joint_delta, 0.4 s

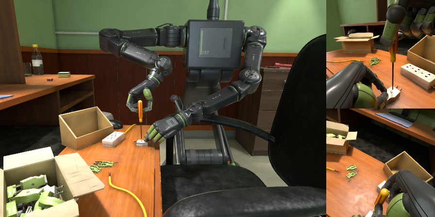R joints 78 68 -109 129 32 -96 159, 396 -361 133, 34 2 -94, 15 -99 3, 6, tips 17 29 107, 19 55 108, 7 45 64, -10 42 57, -22 41 52. L joints 47 -16 -96 48 -14 -6 112, 404 -331 27, -14 -67 -73, -80 51 -31, 0, tips 18 -38 120, 19 -49 124, 6 -45 63, -10 -43 56, -22 -42 51. Torso joints 270. Camera 1155 -299 342, -97 4 -24, 4 100 1

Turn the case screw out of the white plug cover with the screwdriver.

R492496498490493507503494t499502498i502494497m500500500r499500499l500500500 L498500501498498500499500t498501500i499504498m500501501r499500500l500500500
